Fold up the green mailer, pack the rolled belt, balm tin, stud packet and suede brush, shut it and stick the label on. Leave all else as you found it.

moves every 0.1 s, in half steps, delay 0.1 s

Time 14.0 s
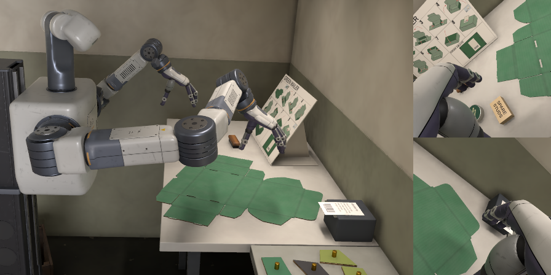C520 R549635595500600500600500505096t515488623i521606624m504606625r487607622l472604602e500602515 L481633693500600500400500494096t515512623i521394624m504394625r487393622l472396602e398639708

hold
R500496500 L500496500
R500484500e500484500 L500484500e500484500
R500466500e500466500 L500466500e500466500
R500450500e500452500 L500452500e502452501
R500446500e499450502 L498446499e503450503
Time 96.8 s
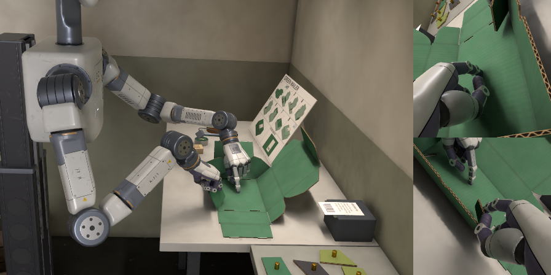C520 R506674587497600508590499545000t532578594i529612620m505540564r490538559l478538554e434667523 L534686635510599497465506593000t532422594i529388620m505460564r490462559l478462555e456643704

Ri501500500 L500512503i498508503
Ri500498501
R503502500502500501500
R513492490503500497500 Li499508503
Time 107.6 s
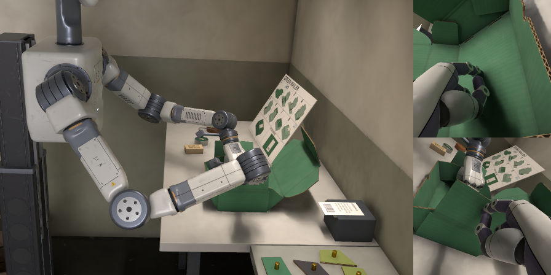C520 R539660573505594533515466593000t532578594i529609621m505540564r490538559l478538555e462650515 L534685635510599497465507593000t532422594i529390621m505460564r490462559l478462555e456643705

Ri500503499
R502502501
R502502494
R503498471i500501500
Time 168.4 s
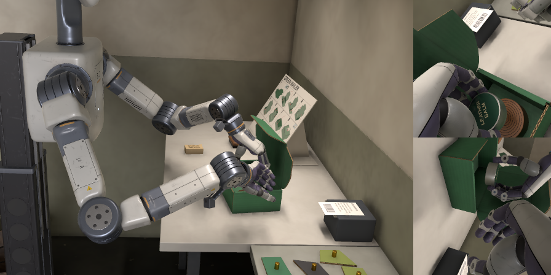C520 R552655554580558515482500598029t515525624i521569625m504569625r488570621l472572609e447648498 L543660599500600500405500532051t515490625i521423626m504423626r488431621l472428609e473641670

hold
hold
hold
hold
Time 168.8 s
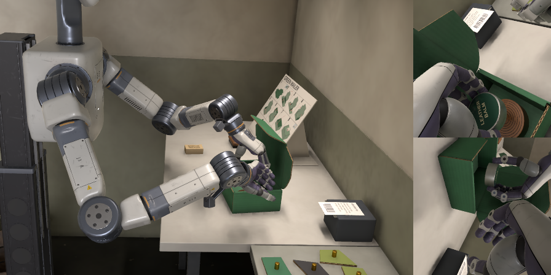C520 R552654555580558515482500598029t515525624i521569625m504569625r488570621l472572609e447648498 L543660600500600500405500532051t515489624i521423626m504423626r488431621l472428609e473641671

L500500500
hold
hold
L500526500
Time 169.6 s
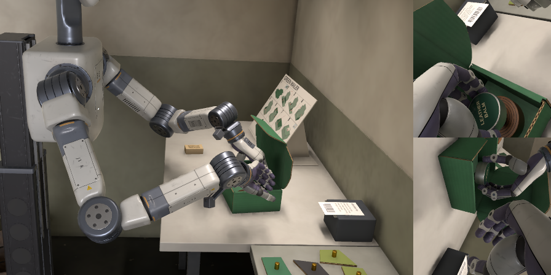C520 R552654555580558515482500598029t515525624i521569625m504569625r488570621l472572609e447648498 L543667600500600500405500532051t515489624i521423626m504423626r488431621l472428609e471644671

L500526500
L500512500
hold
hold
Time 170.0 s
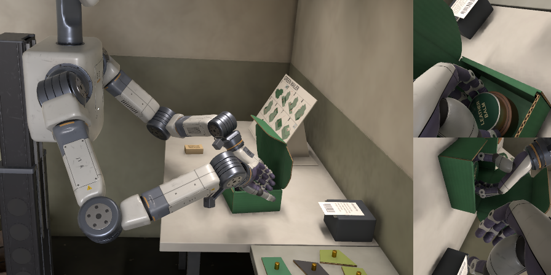C520 R552654554580558515482500598029t515525624i521569625m504569625r488570621l472572609e447648498 L543674600500600500405500532051t515489624i521423626m504423626r488431621l472428609e469646671

Lt501488499i499507499m500505499
L500500500t500496500i500502500m500502500
Lt500501500i500499500m500499500r500499500l500499500
Lt500503500i500497500m500497500r500496500l500496500
Lt500505500i500495500m500495500r500494500l500494500
Lt500512499i500485499m500484499r500478500l500482499
Lt500508500i500487500m500487500
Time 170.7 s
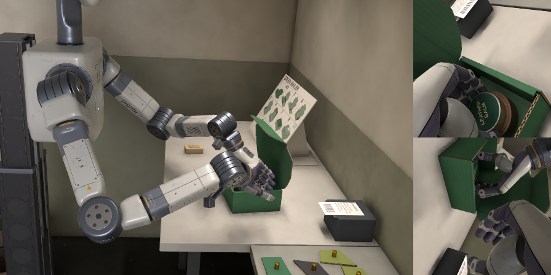C520 R552654555580558515482500598029t515525624i521569625m504569625r488570621l472572609e447648498 L543674600500600500405500532057t515493624i521420626m504420626r488427621l472424609e469646671

Lt500503500i500491500m500491499
Li500498500l501497499
Ll500498499
hold
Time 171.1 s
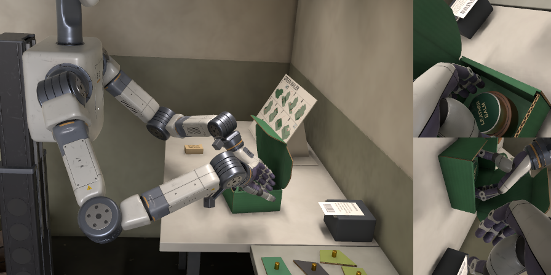C520 R552654555580558515482500598029t515525624i521569625m504569625r488570621l472572609e447648498 L543674600500600500405500532076t515499624i521408625m504408625r488408621l473409608e469646671

Lt500499500l500499500
Lm500501500l501501501
Ll501501500
L500498500l500499500
L500482500
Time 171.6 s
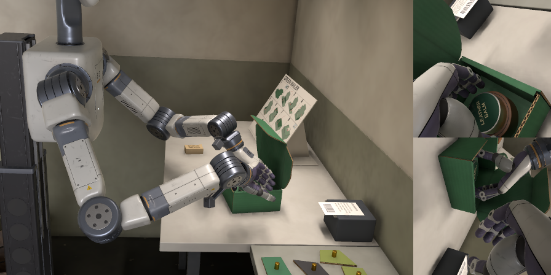C520 R552654554580558515482500598029t515525624i521569625m504569625r488570621l472572609e447648498 L543674600500600500405500532075t515498624i521408625m504408625r488408621l473408608e469646671

L500462500
L500438500e523474501
L496426507500504500500e525470510
L484442549500524500500
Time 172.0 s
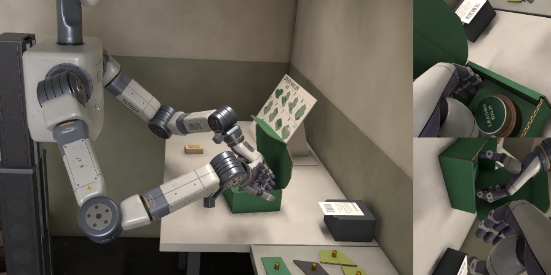C520 R552654555580558515482500598029t515525624i521569625m504569625r488570621l472572609e447648498 L543667600500600500405500532075t515498624i521408625m504408625r488408621l473408608e471644671

L467470594502546501500
L457490625502558501500
L452494631499558502500
L447500628499552502500
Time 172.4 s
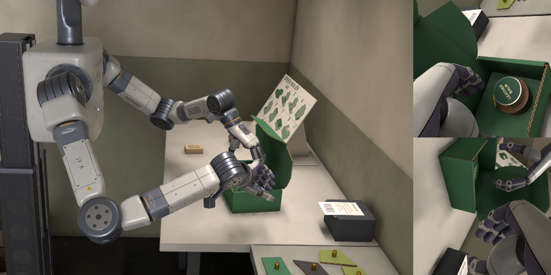C520 R552654554580558515482500598029t515525624i521569625m504569625r488570621l472572609e447648498 L537659615500600501417500555075t515498624i521408625m504408625r488408621l473408608e468641688

L446506626499546502500
L446508626499542502500
L446510626499540502500
L446510626500540500500
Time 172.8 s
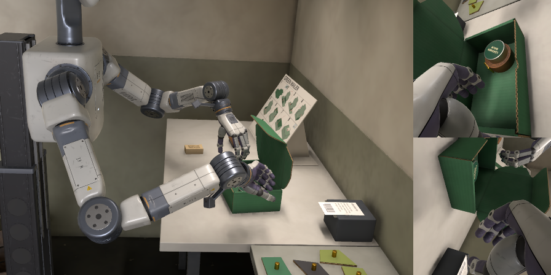C520 R552654554580558515482500598029t515525624i521569625m504569625r488570621l472572609e447648498 L527660640500600500439500579075t515498624i521408625m504408625r488408621l473408608e455639711

L446512626500540500500
L445510628500540503500
L446510626500540503500
L446512626500536503500
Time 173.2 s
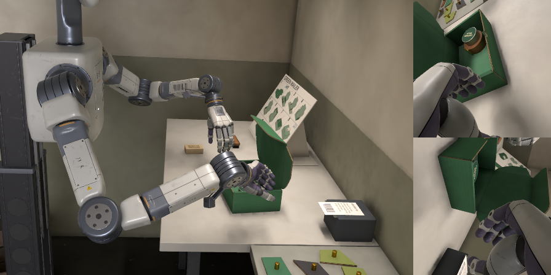C520 R551654555580558515482500598029t515525624i521569625m504569625r488570621l472572609e447648498 L516661665500600500463500593075t515498624i521408625m504408625r488408621l473408608e440632726

L444514625500528500500
L442518625500518500500
L441522620
L453538596500504503500
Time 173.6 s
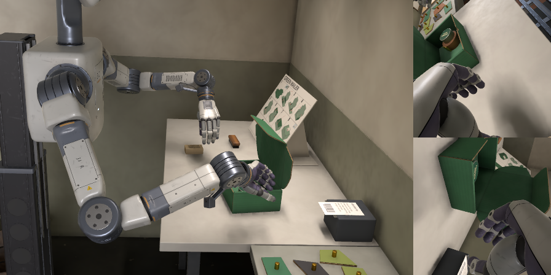C520 R552654555580558515482500598029t515525624i521569625m504569625r488570621l472572609e447648498 L505664690501600499482501598075t515498624i521408625m504408625r488408621l473408608e426624736

L468552564
L485542531
L496518512
hold
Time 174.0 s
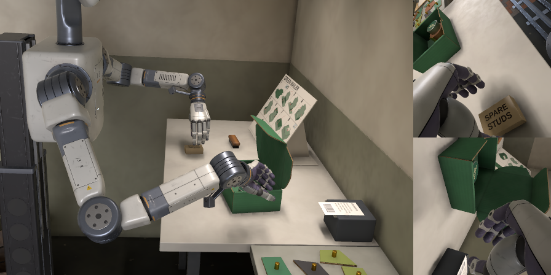C520 R552654555580558515482500598029t515525624i521569625m504569625r488570621l472572609e447648498 L497672705500600499484501599075t515498624i521408625m504408625r488408621l473408608e417620740

hold
L497520500500496500500t500495500i500505500m500505500r500505500l500505501
L496542502500494500500
L497554503500494500500t500495500i500505500m500505500r500505500l500505501
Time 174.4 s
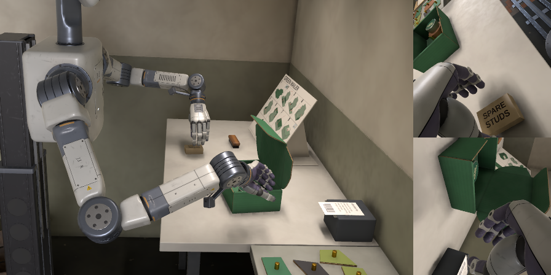C520 R551654554580558515482500598029t515525624i521569625m504569625r488570621l472572609e447648498 L497673705500600500483500599074t515498624i521409625m504409625r488408621l473409608e417620740

L500548500t500495500i500505500m500505500r500505500l499501499
L500528500t500495500i500505500m500505500r500505500l499498499
L498510499i500505500m500505500r500505500l499497498
Lt500496500i500505500m500505500r500505500l499497498
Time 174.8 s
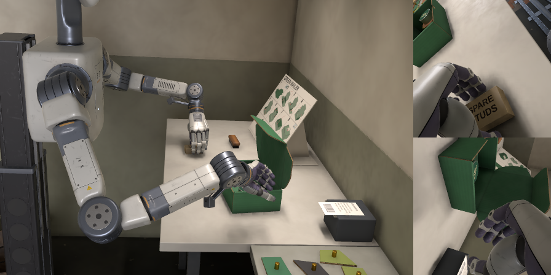C520 R552654555580558515482500598029t515525624i521569625m504569625r488570621l472572609e447648498 L497682705500600499481501598060t515491624i521416625m504416625r488415621l473418611e417623738

L500500500t500496500i500505500m500505500r500505500l499497498
Lt500496500i500505500m500505500r500505500l499492498
Lt500496500i500505500m500505500r500505500
Lt500496500i500505500m500505500r500505500
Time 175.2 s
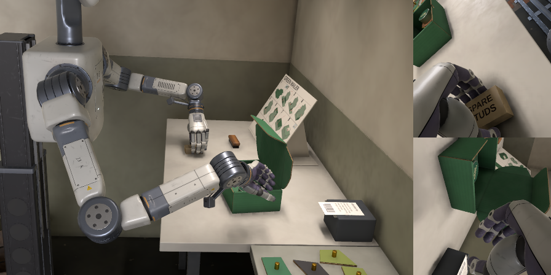C520 R552654554580558515482500598029t515525624i521569625m504569625r488570621l472572609e447648498 L497682705500600500481500598049t515486624i521422625m504422625r488421621l473417611e416623738

Lt500496500i500505500m500505500r500505500
Lt500496500i500505500m500505500r500505500
Lt500501500i500505500m500499500r500505500
Lt500495500i500502500m500501500r499500500
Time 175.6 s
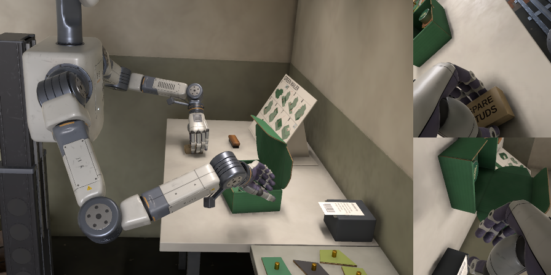C520 R552654554580558515482500598029t515525624i521569625m504569625r488570621l472572609e447648498 L497682705500600500481500598042t515484625i521427625m504427625r488427622l472410609e416623738

Lt500488498i500503499m500501499r500501500
Lt501482497i499505499m500504499r500501500
L501496498t501484497
L502474494i500509499m500505499r500503499
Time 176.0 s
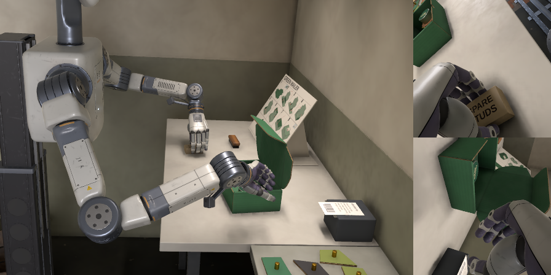C520 R552654555580558515482500598029t515525624i521569625m504569625r488570621l472572609e447648498 L497682705500600500481500598040t516482624i521427626m504426625r487427622l472410609e416623738

L507450485500496500500t500486498i500509498
L522446454500488500500t499486498
L537456419500480500500
L548468400500476500500
